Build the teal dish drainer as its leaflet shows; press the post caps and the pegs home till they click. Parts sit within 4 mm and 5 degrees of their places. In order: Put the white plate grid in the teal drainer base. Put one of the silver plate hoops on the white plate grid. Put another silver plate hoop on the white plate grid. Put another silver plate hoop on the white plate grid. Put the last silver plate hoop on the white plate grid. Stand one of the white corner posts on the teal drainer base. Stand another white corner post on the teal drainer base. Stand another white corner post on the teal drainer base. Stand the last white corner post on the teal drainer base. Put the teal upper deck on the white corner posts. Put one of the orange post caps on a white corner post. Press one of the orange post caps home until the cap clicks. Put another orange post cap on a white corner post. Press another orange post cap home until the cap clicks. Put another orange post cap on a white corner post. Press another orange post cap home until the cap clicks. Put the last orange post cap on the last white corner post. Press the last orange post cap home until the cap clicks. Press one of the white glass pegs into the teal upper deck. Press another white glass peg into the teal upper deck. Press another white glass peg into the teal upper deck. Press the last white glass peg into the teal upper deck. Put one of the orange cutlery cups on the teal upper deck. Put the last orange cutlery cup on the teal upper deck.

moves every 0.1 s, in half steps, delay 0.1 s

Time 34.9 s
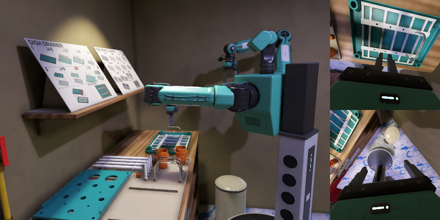C511 R612533658500600500575500566110e704464666 L509597625499600501520499598015e487535535

L495498385e504500387
Re495496503 L495500383e510500386
L495500385
L493500385498498500504
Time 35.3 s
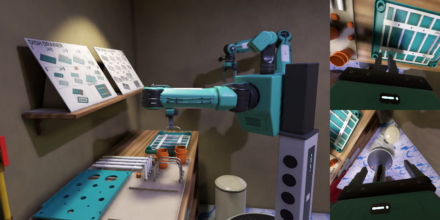C511 R612533658500600500575500566110e704464666 L508597601499600502520499598018e487536510

L495502385
L495500387
L495502387
L495504387
